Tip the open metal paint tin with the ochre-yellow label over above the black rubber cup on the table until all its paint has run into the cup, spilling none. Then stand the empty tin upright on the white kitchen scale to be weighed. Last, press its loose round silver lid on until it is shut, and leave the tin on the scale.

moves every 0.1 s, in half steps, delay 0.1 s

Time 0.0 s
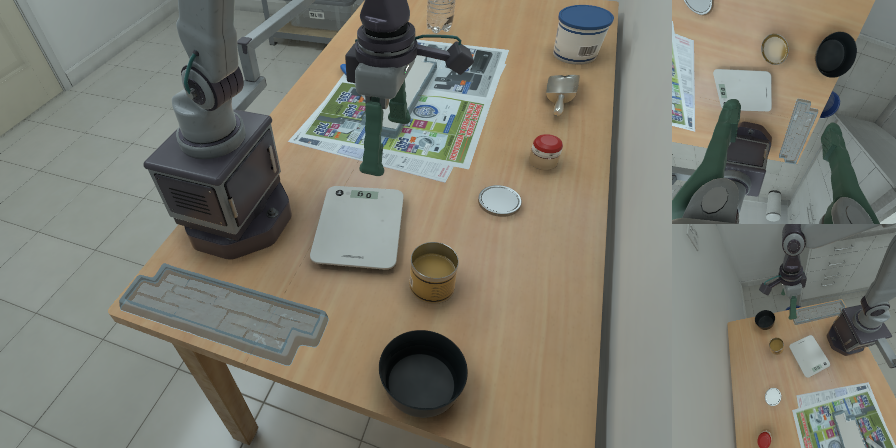C547 R507603376499600499463499407100

hold
R500508500498498500500
R502518500494494498500
R502536500488488496500
R502556500482482494500
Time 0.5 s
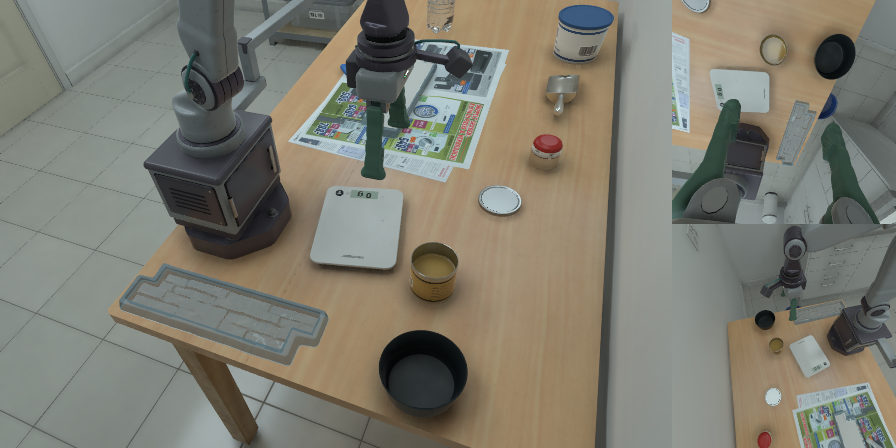C547 R508606376500600496466497406100

R500568500478476492500
R500568500476474490500
R500566502478472486500
R500564502482470484500
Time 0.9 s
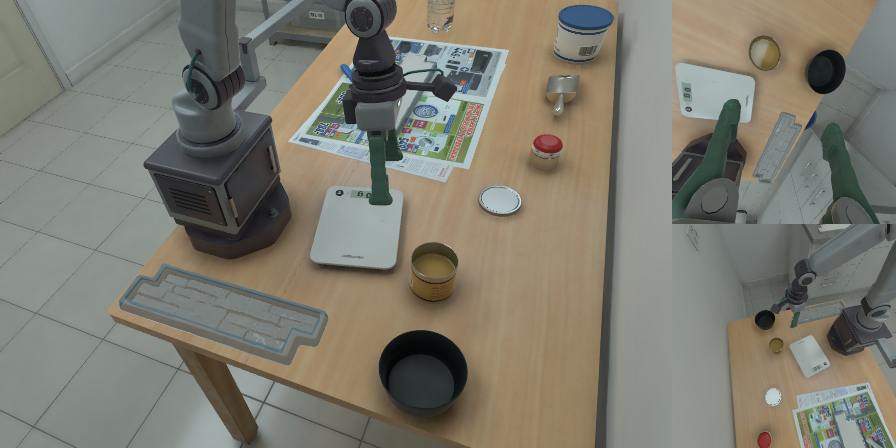C547 R508622376510597480485481403100

R500566502486470482500
R500570502488472478500
R502574504496474476500
R504576508504476472500
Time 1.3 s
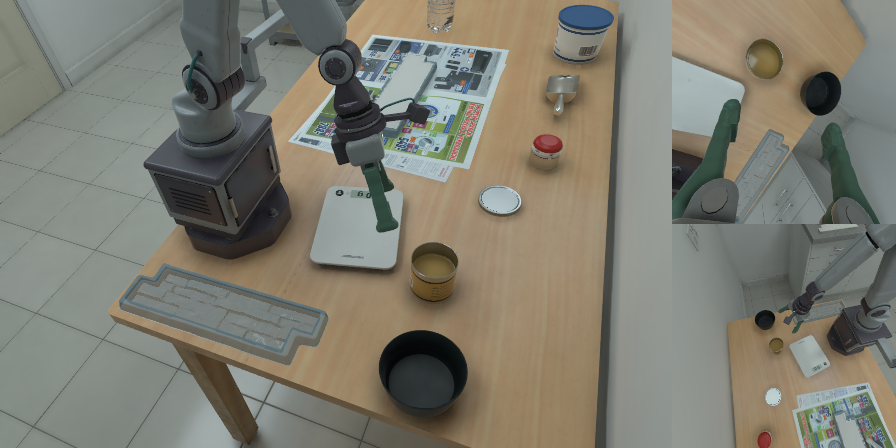C547 R508637377529593477502475403100

R504576506510480470500
R504572506514486468500
R508568508520492468500
R512562508522498468500
